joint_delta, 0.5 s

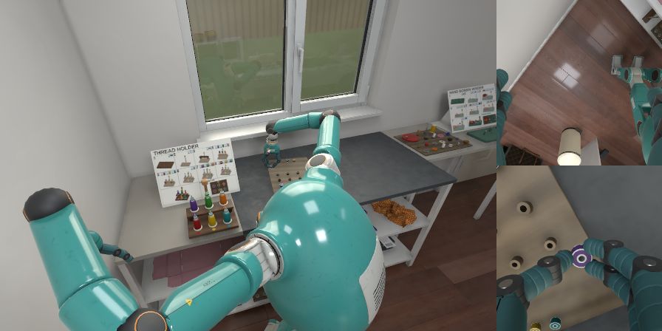R joints 87 99 -83 96 102 -70 0, 454 -491 80, 3 1 -100, 97 26 3, 9, tips 0 -14 145, 12 12 147, -12 13 147. L joints 67 128 -30 102 -55 104 -79, 316 484 358, 0 0 -100, 0 -100 0, 126, tips 0 75 145, 12 -74 147, -12 -74 147. Torso joints 435. Base. Camera -195 528 892, 52 -65 -56, -80 -60 -6

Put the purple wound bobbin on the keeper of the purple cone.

R632404532575495377604491t500508497i500493498m500493498 L500500499500500499500500 B500500500
